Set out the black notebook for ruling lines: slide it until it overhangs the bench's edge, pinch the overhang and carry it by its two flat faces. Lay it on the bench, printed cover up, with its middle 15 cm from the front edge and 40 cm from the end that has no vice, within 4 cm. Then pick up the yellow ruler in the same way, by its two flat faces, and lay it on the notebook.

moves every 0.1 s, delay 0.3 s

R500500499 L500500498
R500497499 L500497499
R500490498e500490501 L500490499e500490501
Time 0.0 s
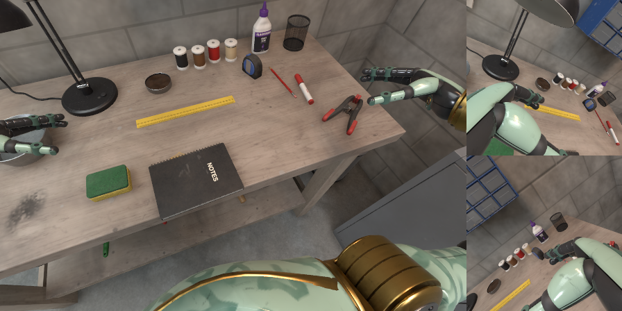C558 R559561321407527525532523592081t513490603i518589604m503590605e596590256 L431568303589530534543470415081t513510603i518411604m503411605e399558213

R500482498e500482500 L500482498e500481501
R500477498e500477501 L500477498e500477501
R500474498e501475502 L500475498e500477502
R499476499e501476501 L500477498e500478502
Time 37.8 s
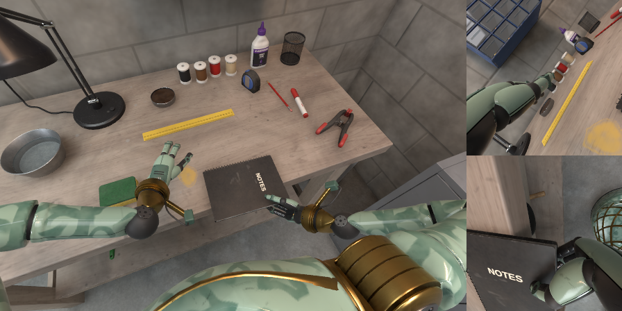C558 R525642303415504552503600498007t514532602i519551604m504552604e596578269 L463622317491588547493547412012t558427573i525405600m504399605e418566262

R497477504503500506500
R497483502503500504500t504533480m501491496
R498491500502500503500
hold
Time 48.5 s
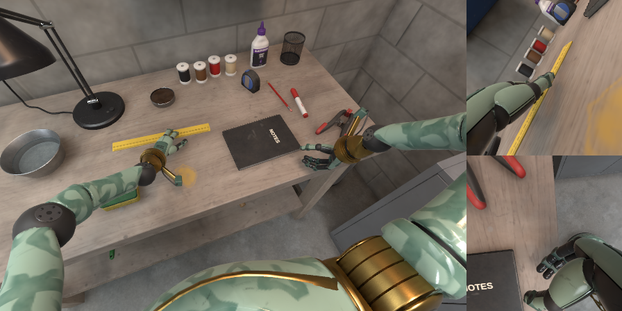C558 R552628331427547550539588474028t513519605i517559606m503560605e584545280 L451647345490592537480535408014t558427573i525403599m504397605e429582267

R498502479502496504500 L500500461497516502500
R496502477503496505500 L497501464497514502500m502503502
R496503477503496505500 L498502470497513502500
R496504477502495504500 L501502477497512501500
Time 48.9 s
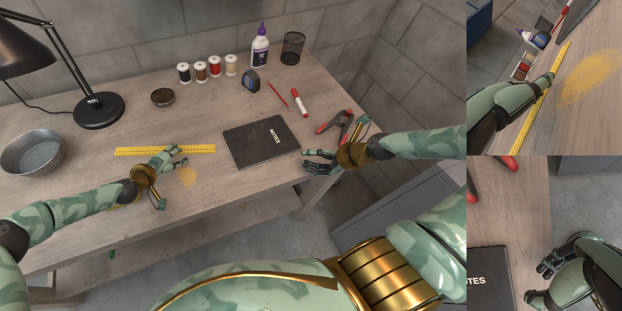C558 R552629327425544549537590476026t513520605i517559606m504559605e587546276 L453646332497593537459532414013t558427573i525404599m504398605e417578260

R494504478503495505500 L504502482497511501500
R492505478504495506500 L512502489498510501500i500505502m501504501
R489506477504494507500 L522503496499508501500
R486507478504493508500 L529503490498507501500m502503501
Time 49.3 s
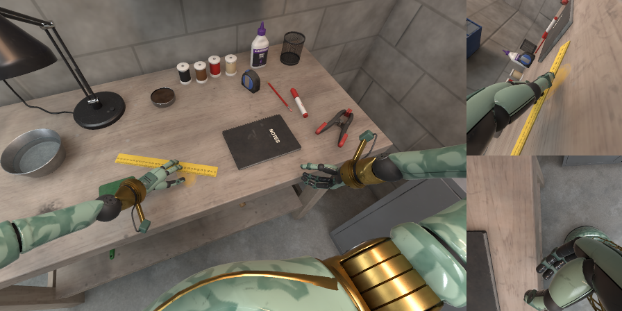C558 R550630317418536545531593482026t513520605i517559606m504559605e589546274 L452645318502594534440529425013t558427573i525404599m504398605e410577253

R483509480504492508500 L531502480498506501500
R481510481503492508500e505521504 L530502474498505502500
R480510482503493508500e504522505 L528503471498505502500m503502501e507498508
R479510484503494508500e505524502 L523503472498505501500
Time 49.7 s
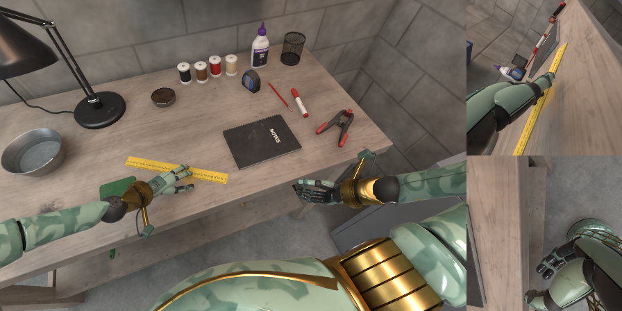C558 R545633307411524540522597490026t513520605i517559606m504559605e591550274 L461645315506594533432528432012t558427573i525405600m504400605e412576256

R479509485502494507500e504523501 L519503475498505501500m503502501
R481509486502495505500e503522500 L516503480499504501500m503502501
R482509488502496503500e503523497 L512501485499503501500m503502501
R484508491501498502500e504520494 L507495490
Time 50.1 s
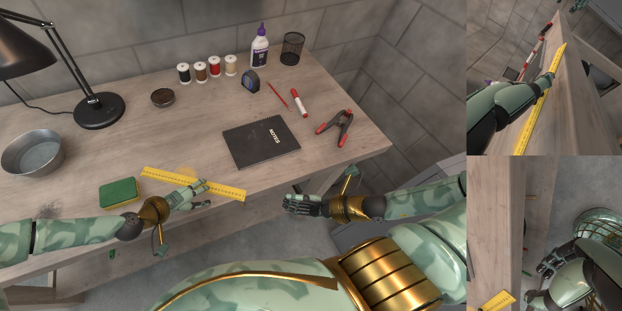C558 R536637300405511531510599496026t513520605i517559606m504559605e593560274 L472645304507594533428527437012t558427573i525405600m504400605e413575257

R487506493e503517494 L502488494
R489504495500499501500e501513495 L493480497500499499500i500501500m500499500
R491503495 L483475499502497497500i500497499m498498499
R493502495 L471473500503494494500
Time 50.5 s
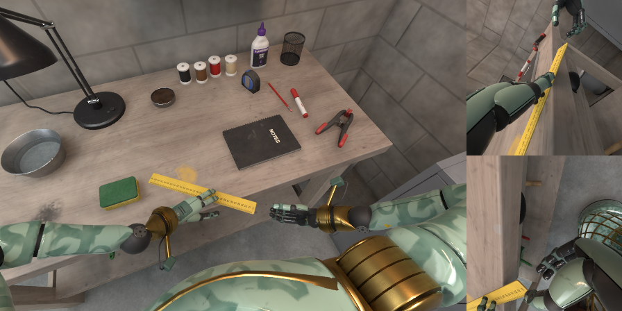C558 R528641295403504526504600499026t513520605i517559606m504559605e595570273 L478644298508594532425527439010t558427573i525408600m506400606e415575259

R494501496 L461473501504491492500i500497499
L456473501506490491500
L456473501506489491500
L464478501504491493500
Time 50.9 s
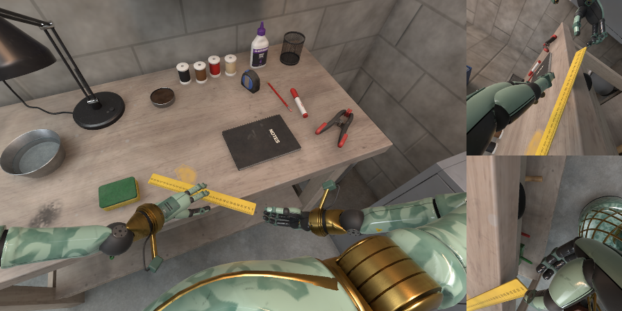C558 R524643294403503525503600499026t513520605i517559606m504559605e595575270 L473636297510594534428530437011t558427573i525407600m506400606e408568251

L475485501503494496500
L487492501502497498500
hold
hold
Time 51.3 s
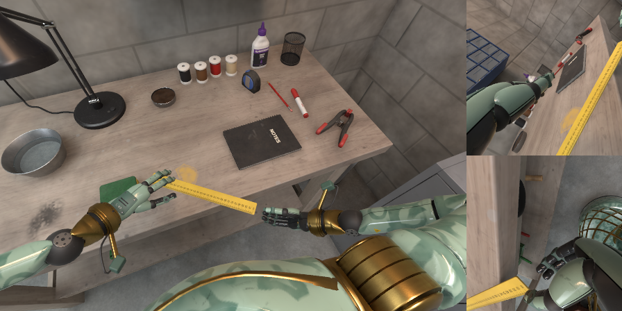C558 R524643294403503525503600499026t513520605i517559606m504559605e596575271 L455623299516589542443544430012t558427573i525405600m505399605e399567231

hold
hold
L499500498
hold
